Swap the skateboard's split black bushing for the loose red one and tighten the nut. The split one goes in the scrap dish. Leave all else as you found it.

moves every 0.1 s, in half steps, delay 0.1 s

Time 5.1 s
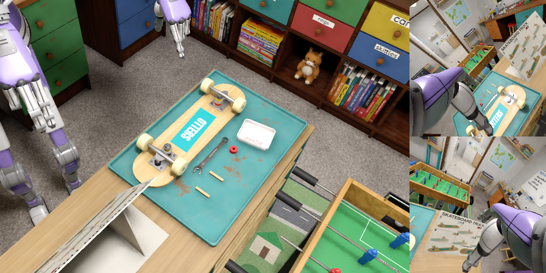C553 R438628362500600500554500416096t515488623i523606624m506606625r490540570e356590350 L493651439500600500446500584072t515512623i515395624m506457574r490460566e466652513

R492508501500496500500t500505501i501491501m500494500 L495506491500504500500t500495502i500511502
R480524503500490500500t500511501i501486501m500489500 L485518478500510500500t500489502i500517500
R462546504500480500500t500511501m500488500 L470534458500520500500t500488501i500516496
R444568504500472500500t500506500m500495500 L454550438500528500500t500489500i500512489
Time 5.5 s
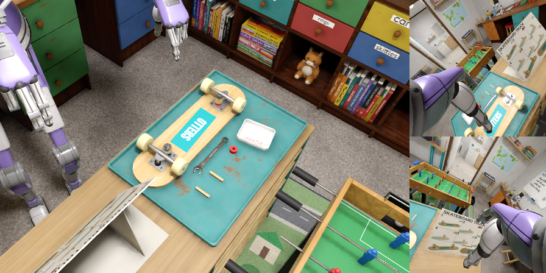C553 R436631362500600500558500419085t515496624i524594625m506598625r490540567e354591349 L491654436500600500450500586058t515506624i515409625m506457574r490460566e466652513

R430582506502466500500t500505500m500495500 L447560427500534500500t500493500i501511484
R426588507502464502500t500508501i499496500m500496500r500500499 L442566424500536500500i501510488
R426590507500462502500t500502500i499500500m500498500 L440568422498538500500t500499497i501510493
R428588507500462500500m500499500 L442566422498538500500t500495493i501510498e523496466
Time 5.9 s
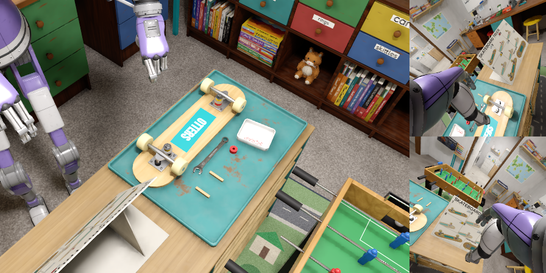C553 R422648363500600500576500435072t515504625i524590625m506592625r490540566e339602343 L480666421500600501471499596041t515497625i516424609m506457574r490460566e468651511

R426590507502462500500i500502500 L442568420498538500500t501489485i501505500e523510450
R426588507502464500500 L444566421498536500500t501489484i501505500e515532437
R424590507500464500500 L442568420498538500500t500490488e503552427
R426586507500464500500 L442564422498538500500t500491495e492562420
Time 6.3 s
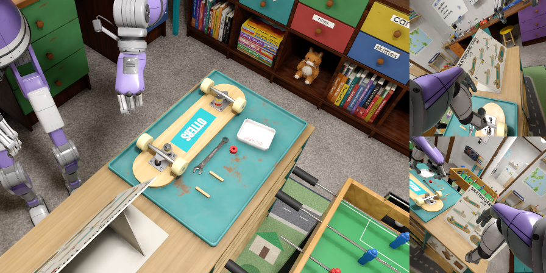C553 R407667365500600500591500458074t515502624i523591625m506591625r490540566e318614342 L468680405500600501498499600025t516484609i517432608m506457574r490460566e473653502

R426588507500462500500 L442566420498538500500t501490498
R428590507500462502500 L442566422498536500500t501497500
R428588509500464502500 L442566422498536500500t501499500
R428586507502464500500 L444564423498536500500t500498500
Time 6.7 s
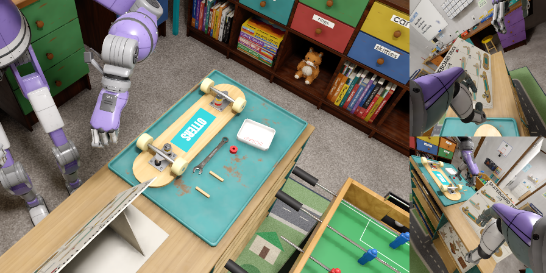C553 R392685367500600499599500483074t515502624i523591625m506591625r490540566e299622348 L456694389500600501524500597016t517476607i518433608m506457574r490460566e470665485

R436578505502468500500 L449558431500532500500t500500499i500502499
R450560503500476500500 L460544445500526500500t500495498i501506498m500500498r500500498
R470536502500484500500 L477526467498516500500t500499500i500501500m500499500r500500499
Lt500495499i500503499m500500499r500500499
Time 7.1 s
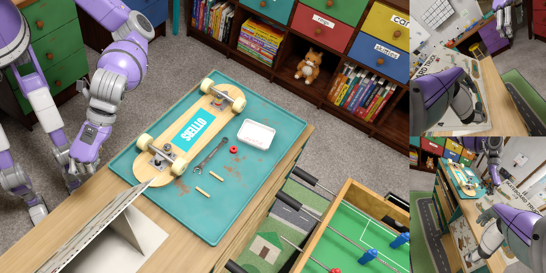C553 R380699368500600500600500504074t515502624i523591625m506591625r490540566e287625354 L446705376500600501544499590012t517473605i518437606m506457573r490460565e466671469

L500502498t500500501i499497501m500500501r500500501
hold
hold
R500500500 B501501502
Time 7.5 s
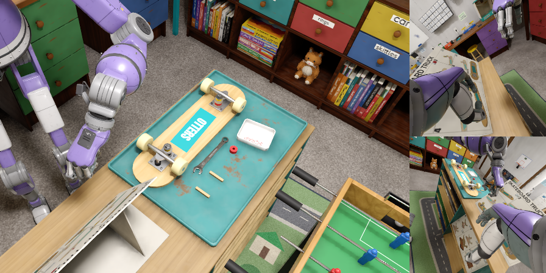C553 R379700368500600500600500506074t515502624i523591625m506591625r490540566e286625355 L446705375500600500546500589012t517472606i517434607m506457574r490460566e465672468

B503506507
B506512516
L502502502 B508519524
B511525532
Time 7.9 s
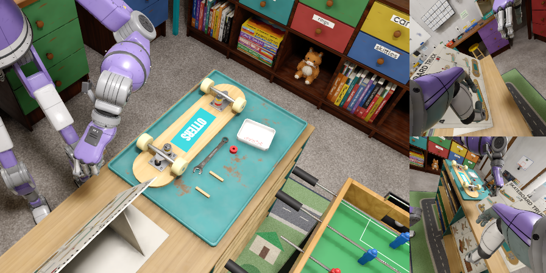C553 R385700369500600500600500508074t515502624i523591625m506591625r490540566e291625354 L451705378500600500543500590012t517472606i517434607m506457574r490460566e467672470

B513531538
B515534543
B516536546
B516537547
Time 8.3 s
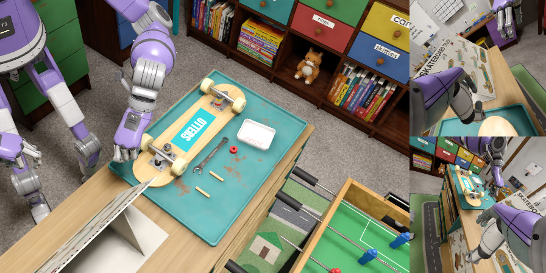C553 R408700375500600500598500519074t515502624i523591625m506591625r490540566e314625349 L473705391500600500532500595012t517472606i517434607m506457574r490460566e478672483

B516537547
B516537546
B514533541
B513529537
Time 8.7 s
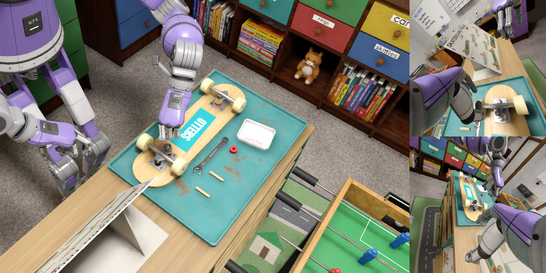C553 R435700385500600500595500532074t515502624i523591625m506591625r490540566e346625347 L497705410500600500520500598012t517473606i517434607m506457574r490460566e489672501

B511524532
B508519525
B505512515
B502505507
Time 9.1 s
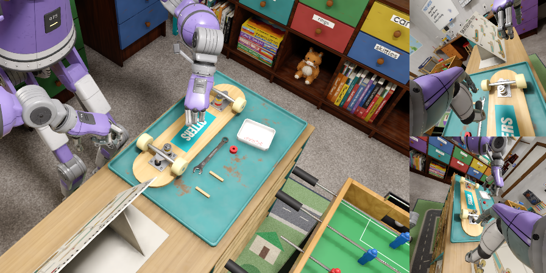C553 R451700393500600500592500540074t515502624i523591625m506591625r490540566e367625348 L511706423499600500511500599012t517473606i517434607m506457574r490460566e496672515

hold
hold
hold
hold
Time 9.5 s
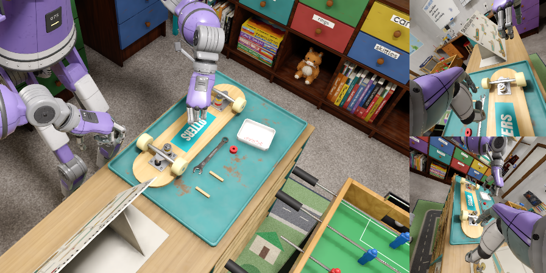C553 R452700393500600500591500541074t515502624i523591625m506591625r490540566e370625348 L511705424500600500511500599012t517473606i517434607m506457574r490460566e496672517

L496504499500520500500
L489508494500542500500
L482512488500570500500
L480516485500590500500
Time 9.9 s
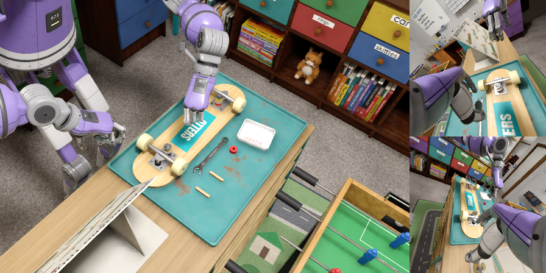C553 R452700393500600500591500541074t515502624i523591625m506591625r490540566e370625348 L510706423500600500529500596012t517473606i517434607m506457574r490460566e498671515

L475518481500606500500
L475518481500608500500
L473518482500610500500
L475518481500610500500
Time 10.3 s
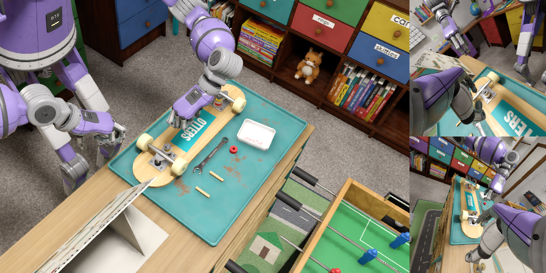C553 R452700393500600500591500541074t515502624i523591625m506591625r490540566e370625348 L505710420500600500586500550012t517473606i517434607m506457574r490460566e503667500

L473518482500610500500
L473518482500610500500e498460391
L471518482500612500500e499444397
L475518481500610498500e498434403
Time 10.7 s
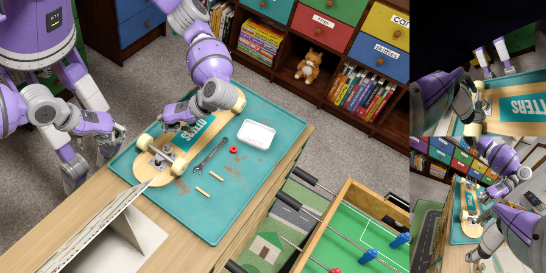C553 R452700393500600500591500541074t515502624i523591625m506591625r490540566e370625348 L499714416499600500597501476012t517473606i517434607m506457574r490460566e504661478

L475518483500608498500e490434406
L478518485502600498500e479456424
L482514488500582500500e474478445
L485512492500558500500
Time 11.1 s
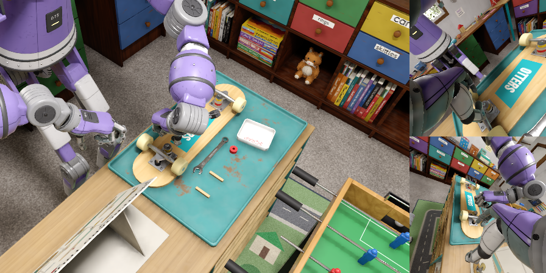C553 R452700393500600500591500541074t515502624i523591625m506591625r490540566e370625348 L494718413500600500555500416012t517473606i517434607m506457574r490460566e502649460

L493504495500530500500
L496504499500512500500
hold
Le504494497
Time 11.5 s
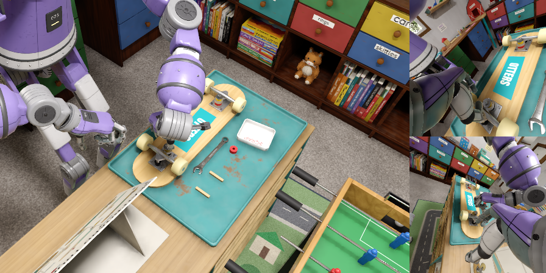C553 R452700393500600500591500541074t515502624i523591625m506591625r490540566e370625348 L493719412500600500537500407012t517473606i517434607m506457574r490460566e499648455

L500500500500500500500
hold
hold
hold
L500514502
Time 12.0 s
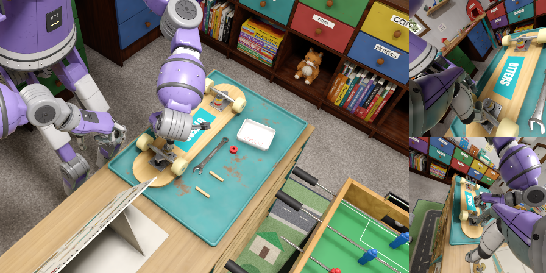C553 R452700393500600500591500541074t515502624i523591625m506591625r490540566e370625348 L493719412500600500537500407012t517473606i517434607m506457574r490460566e499647455

L500528502
L498538502
L498536502
L500532502
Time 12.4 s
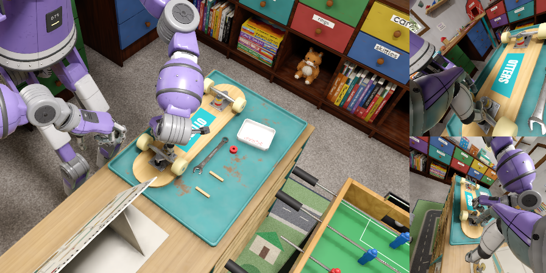C553 R452700393500600500591500541074t515502624i523591625m506591625r490540566e370625348 L493725412500600500537500407012t517473606i517434607m506457574r490460566e497650454

L500524500
L500512500
L500504500
hold
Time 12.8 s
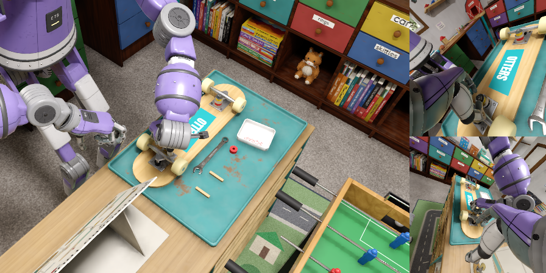C553 R452700393500600500591500541074t515502624i523591625m506591625r490540566e370625348 L493729412500600500537500407012t517473606i517434607m506457574r490460566e495652453

hold
Lt500495500i500505500
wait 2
Li500505500
Lt500499500i500505500
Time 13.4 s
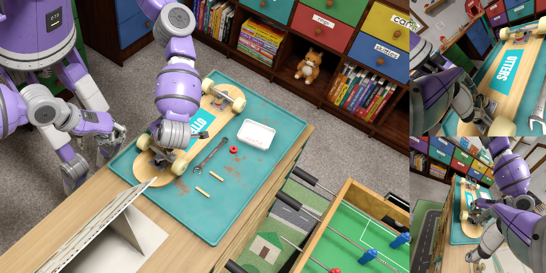C553 R452700393500600500591500541074t515502624i523591625m506591625r490540566e370625348 L493729412500600500537500407005t517468606i518438608m506457574r490460566e495652453

Lt500498500i500505500
Lt500497500i500505500
Lt500497500i500505500
Lt500500499i500502499
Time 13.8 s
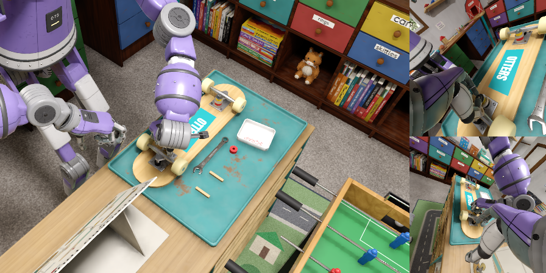C553 R452700393500600500591500541074t515502624i523591625m506591625r490540566e370625348 L493729412500600500537500407002t517466607i518443609m506457574r490460566e495652453

Lt501497497i501504496m500500498r500500498
Lt501493496i501507495m500500497r500500497
Lm500500497
Lt501492497i502509496m500500497r500500497
Lt501492496m500500497r500500497
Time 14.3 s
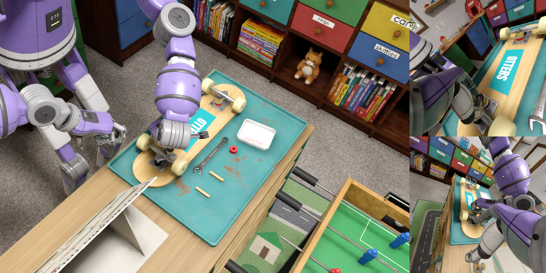C553 R452700393500600500591500541074t515502624i523591625m506591625r490540566e370625348 L493729412500600500537500407002t517466606i518443608m506457571r490460563e495652454

Lm500500497
Lm500500497r500500497
hold
Lm500500497r500499497
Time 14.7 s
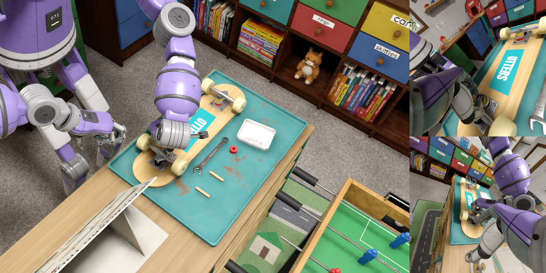C553 R452700393500600500591500541074t515502624i523591625m506591625r490540566e370625348 L493728412500600500537500407001t518466607i519443608m506457568r490460560e495652454

hold
L502500500500498500500
Lm500499498r500499499
L502502500500494500500
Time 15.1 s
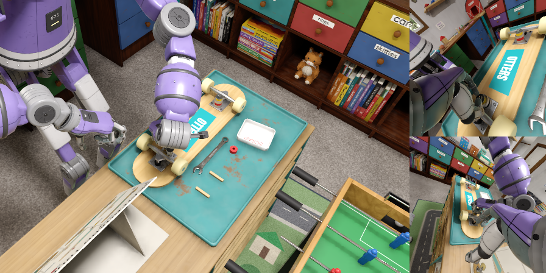C553 R452700393500600500591500541074t515502624i523591625m506591625r490540566e370625348 L493728412500600500538500407001t518466607i519443608m506457565r490459557e495652454

L502502500500490500500
L502502498500478500500m500499499r500499499
L502502498500460500500
L502502498500434500500
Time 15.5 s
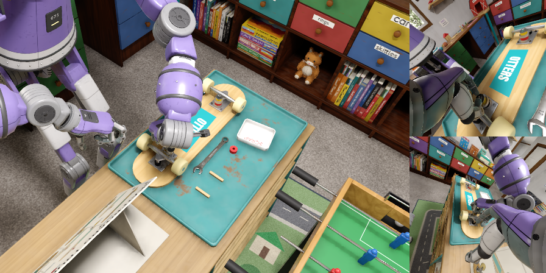C553 R452700393500600500591500541074t515502624i523591625m506591625r490540566e370625348 L493728412500600500545500411002t517466607i519443608m506455563r490458556e495652454

L504502497500406500500e529510542
L504502497500388500500
L504502497500382500500
L506502497500380500500
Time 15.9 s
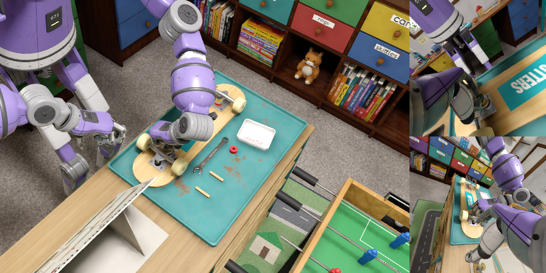C553 R452700393500600500591500541074t515502624i523591625m506591625r490540566e370625348 L493728412501600500587500451002t517466607i520443608m506455563r490457556e500654462

L506502499498378500500e538524618
L506502501498378500500
L507502503498380502500
L505502503498386502500
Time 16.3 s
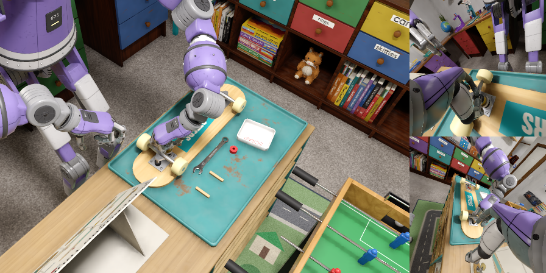C553 R452700393500600500591500541074t515502624i523591625m506591625r490540566e370625348 L494728411501600501595499533002t517466607i520443608m506455563r490457556e507659484

L505502505500390500500
L503502506500398500500
L501502506498404502500
L499502506498404502500e461544552
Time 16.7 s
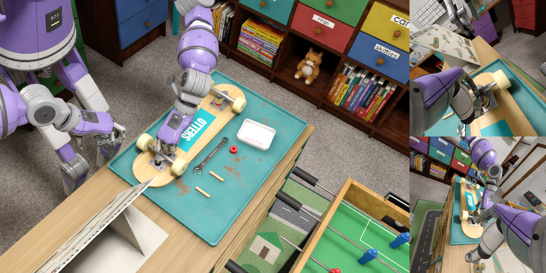C553 R452700393500600500591500541074t515502624i523591625m506591625r490540566e370625348 L495728412501600501546498589002t517466607i519443608m506455563r490457556e508662503

L499502506498400500500
L499502506500390500500
L497502505500384500500
L497502505500378498500
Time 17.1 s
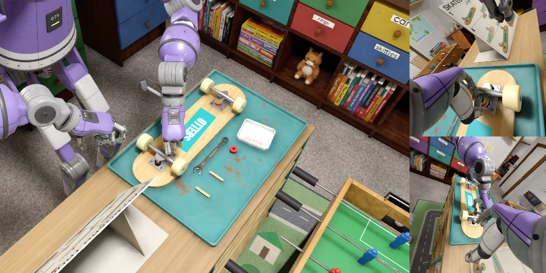C553 R452700393500600500591500541074t515502624i523591625m506591625r490540566e370625348 L495728412499600501477499597002t517466606i519443609m506455563r490457556e497673510

L497502505500378498500
L497502505500380498500t503492496e404552427
L494502503500382498500
L494502501500382500500
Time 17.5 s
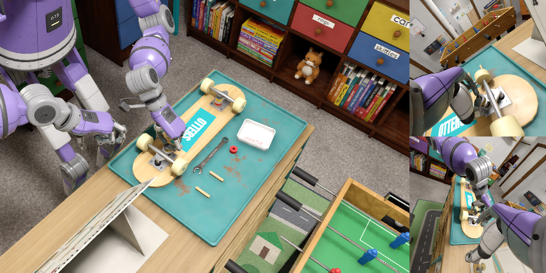C553 R452700393500600500591500541074t515502624i523591625m506591625r490540566e370625348 L495728413499600500412500547002t517466607i519443609m506455563r490457556e477687501

L494502501500410500500e439510418
L494502499502452500500t501492496
Rm501501500 L496502499
hold
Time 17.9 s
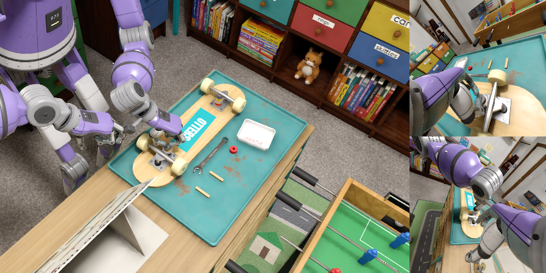C553 R452700393500600500591500541074t515502624i523591625m506591625r490540566e370625348 L494728414500600499401499488002t518466607i519443609m506455563r490457556e465690486

Li501508495
L498502498502504500500t500496498i500504498
L498502498500508500500t500501500i500501500
L498502498500522500500i500499500
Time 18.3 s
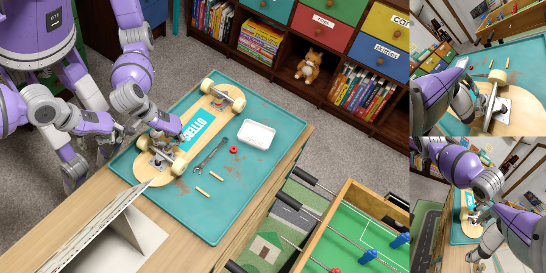C553 R452700393500600500591500541074t515502624i523591625m507591625r490540566e370625348 L494728414500600500401500488002t518466607i519443609m506455563r490457556e465690486

L500502500500540500500t500502500i500498500
L502502500500568500500t500503500i500497500
Rm498503499 L500502500498598498500t500504500i500496500e569482587
L500502500497616496500i499495500m500501503r500501502
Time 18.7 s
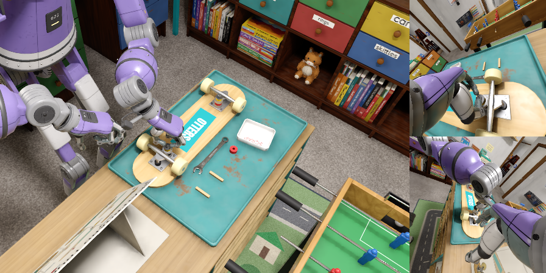C553 R452700393500600500591500541073t515502624i523591625m507589626r490540566e370625348 L495728413498600500401498515005t517468607i519441609m506455563r490457556e470689492

L502500500498624498500t501500500m500501506r500501505
L502498498498622500500t500499500i499498499m500502507r500501505e601436566
L501498496498620500500t500498500m500501507r500501505
L502498498498616500500m500500505r500501505
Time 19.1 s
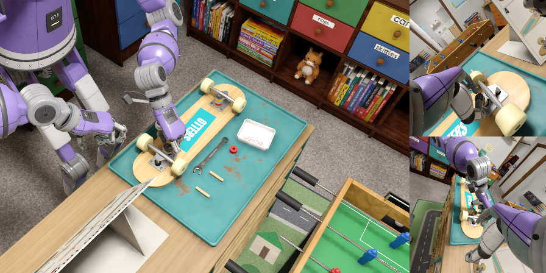C553 R452700393500600500591500541075t515502624i523591625m506592625r490540566e370625348 L494729413500600501444499583009t518470607i518436608m506456568r490458560e488681508

L502498498498608502500m500499504r500501505
L502498498498600502500
L504496497498598502500i500501500
L502498498498594502500m500500501
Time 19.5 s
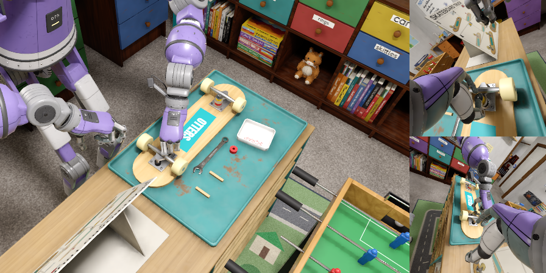C553 R452700393500600500591500541075t515502624i523591625m506592625r490540566e370625348 L494729412501600501518499598008t518469607i518436608m506456574r490459566e505666508

L499498496500602502500
L497498496500608502500
L495496495500614502500
L495498497500616502500
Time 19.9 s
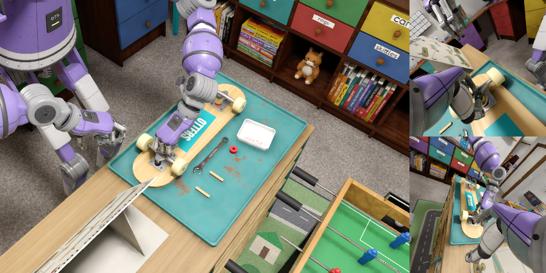C553 R452700393500600500591500541075t515502624i523591625m506592625r490540566e370625348 L495729412501600500577499563007t518469607i518437608m506456574r490459566e509660494

L496498499502620502500
L496498501502622500500
L496498501502620500500e459470387
L496498503502622500500
